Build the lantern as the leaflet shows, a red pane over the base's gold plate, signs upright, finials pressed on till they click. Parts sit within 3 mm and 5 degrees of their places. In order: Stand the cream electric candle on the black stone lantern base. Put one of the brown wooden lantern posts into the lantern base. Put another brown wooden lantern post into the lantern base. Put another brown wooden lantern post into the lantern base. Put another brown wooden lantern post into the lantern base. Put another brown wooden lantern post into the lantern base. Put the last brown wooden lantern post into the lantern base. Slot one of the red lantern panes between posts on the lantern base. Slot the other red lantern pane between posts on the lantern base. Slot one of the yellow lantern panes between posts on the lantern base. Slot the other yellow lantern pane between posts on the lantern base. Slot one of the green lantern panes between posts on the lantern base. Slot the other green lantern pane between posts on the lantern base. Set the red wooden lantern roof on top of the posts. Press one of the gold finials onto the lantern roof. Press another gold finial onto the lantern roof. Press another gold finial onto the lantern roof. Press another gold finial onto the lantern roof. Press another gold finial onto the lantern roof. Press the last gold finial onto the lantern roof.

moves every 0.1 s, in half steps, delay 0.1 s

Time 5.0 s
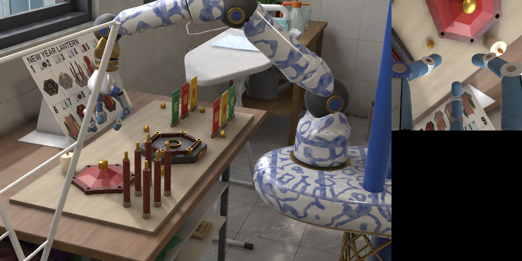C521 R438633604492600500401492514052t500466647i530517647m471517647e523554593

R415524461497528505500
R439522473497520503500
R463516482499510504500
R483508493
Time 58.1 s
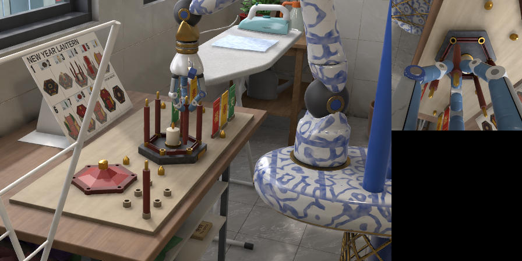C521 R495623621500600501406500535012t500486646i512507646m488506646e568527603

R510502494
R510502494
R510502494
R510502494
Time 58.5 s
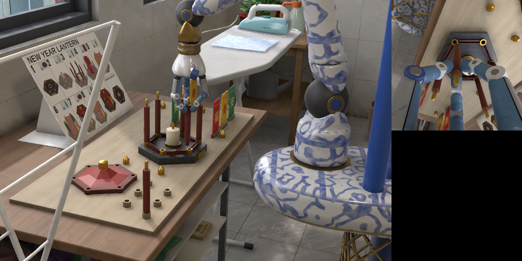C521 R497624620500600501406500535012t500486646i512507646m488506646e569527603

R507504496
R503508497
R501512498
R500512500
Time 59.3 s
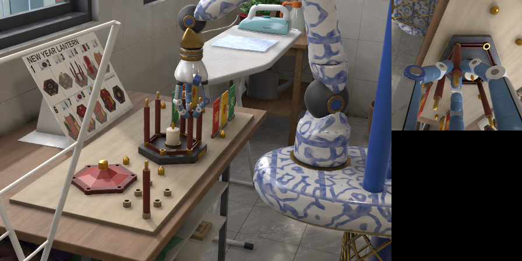C521 R498628619500600501406500535012t500486646i512506646m488506646e568527603

R500510500
hold
hold
Rt500505498i494496497m506497497
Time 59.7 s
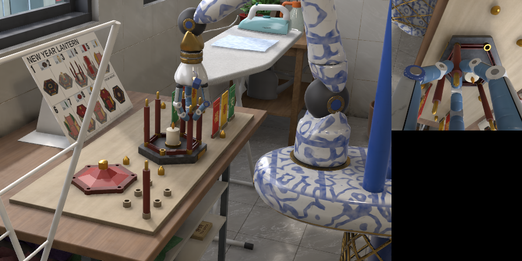C521 R498629619500600501406500535012t500486646i512506646m488506646e568527603

Rt500501500i499499500m501499500
R500500500500498500500t500499500i501500500m499500500
Rt500498500i501501500m499501500
Rt500498499i502501499m498501499
Rt500498500i502501500m498501500
Rt500494500i506504500m494503500
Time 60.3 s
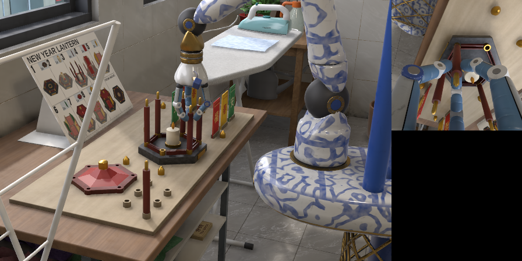C521 R498629619500600501406500534017t500483646i515508646m486508646e568527603

R500496500m495503501
R500476500m496503500
R499452498m498502500
R496428484
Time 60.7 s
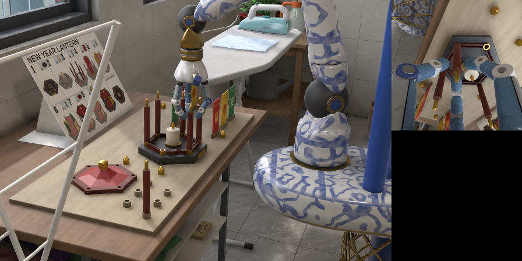C521 R498624619500600500406500534029t500478646i520511646m481511646e570526603

R490416466
R483430440
R475458417
R470486403
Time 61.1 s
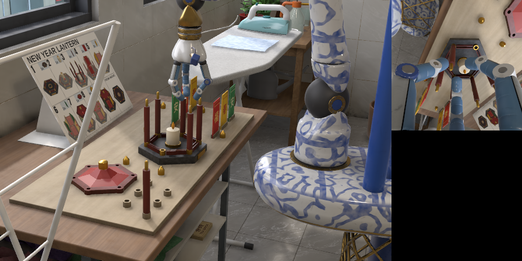C521 R494611607500600501406500534029t500478646i520511646m480511646e573526602

R470504397500500500500
R468512394
R468516394
R468516394
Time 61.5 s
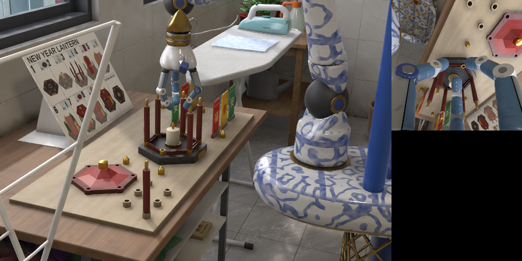C521 R488612585500600501406500534029t500478646i520511646m480511646e566528597

R468516394e459516454
R468516396
R468518396498502501500
R470520397
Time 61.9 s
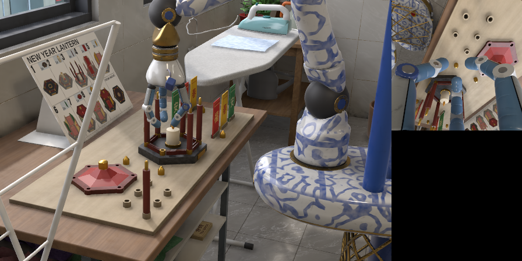C521 R481616563500600501406500535029t500478646i520511646m480511646e557532587

R470520397
R471522401
R473524414
R483522441
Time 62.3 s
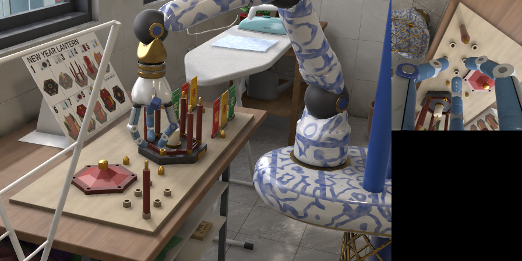C521 R476620545500600501406500535029t500478646i520511646m480511646e550537579

R490518468
R495510488
hold
hold
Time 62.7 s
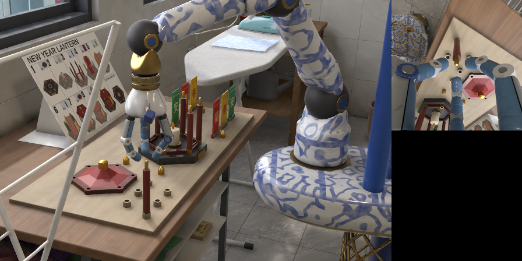C521 R474623538500600501406499535029t500478646i520511646m480511646e545541574

hold
R499514502
R500530500t500501500i498499500m502499500
R502542501t500503500i496498500m504498500
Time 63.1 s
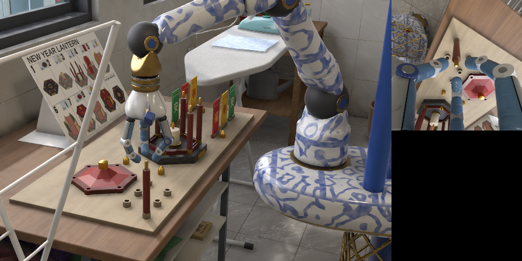C521 R474626538499600500406499535029t500478646i520511646m481511646e545542574

R502544501
R500536500t500503500i496498500m504498500
R500526500t500503500i496498500m504498500
R500514500t500503500i496498500m504498500
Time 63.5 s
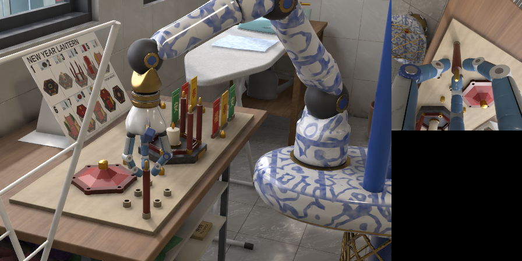C521 R474634538499600500406499535021t500481646i516509646m485509646e544543573

Rt500503501i496498500m504498500
Rt500503501i496498500m504497500
Rt500504500i500500501m500499500
Rt500502498i497498498m503498498
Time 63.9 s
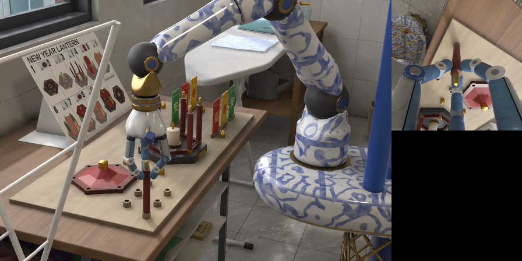C521 R474635538499600500406499535014t500484647i513507647m488507647e543543573

Rt500505497i492495495m507496495
Rt500507496i488493493m512493493
Ri489494494m511494494
R500496500m510495495
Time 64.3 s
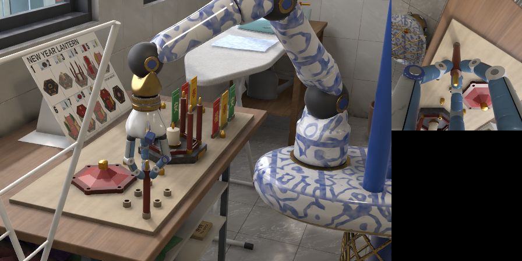C521 R474635538499600500406499535012t500485646i512506646m489506646e543543573

R500476500
R500454506
R502448530
R505454557
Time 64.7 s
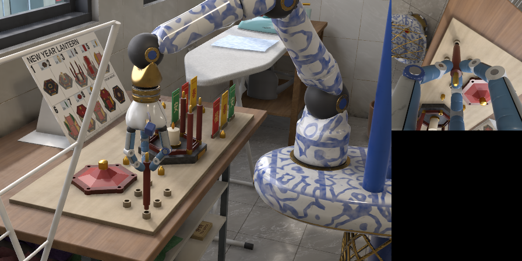C521 R474627540499600500406499535012t500485646i512506646m489507646e545541575

R508466585
R509476606
R510484617
R510490617
